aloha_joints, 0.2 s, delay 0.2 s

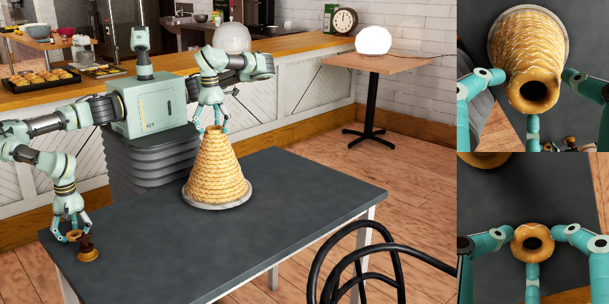R joints 103 86 -112 116 -123 98 -37, 348 -471 14, 0 0 -100, -80 -60 0, 50, tips 0 -33 146, 28 16 146, -29 16 146. L joints 111 19 -78 104 -116 129 54, 418 42 260, 6 1 -100, 98 21 6, 74, tips 0 45 146, 39 -22 146, -39 -23 146. Torso joints 269. Base. Camera 1534 -763 759, -73 56 -40, 62 78 -3
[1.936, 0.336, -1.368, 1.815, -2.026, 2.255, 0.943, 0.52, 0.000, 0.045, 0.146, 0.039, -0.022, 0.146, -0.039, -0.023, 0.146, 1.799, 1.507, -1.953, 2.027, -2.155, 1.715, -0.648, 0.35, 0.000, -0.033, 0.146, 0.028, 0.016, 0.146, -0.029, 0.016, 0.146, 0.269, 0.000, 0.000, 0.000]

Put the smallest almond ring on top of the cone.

[1.955, 0.337, -1.366, 1.797, -2.014, 2.266, 0.929, 0.53, 0.000, 0.046, 0.146, 0.040, -0.023, 0.147, -0.040, -0.023, 0.146, 1.815, 1.510, -1.939, 2.031, -2.157, 1.752, -0.664, 0.23, 0.000, -0.023, 0.143, 0.015, 0.009, 0.141, -0.016, 0.009, 0.142, 0.269, 0.000, 0.000, 0.000]
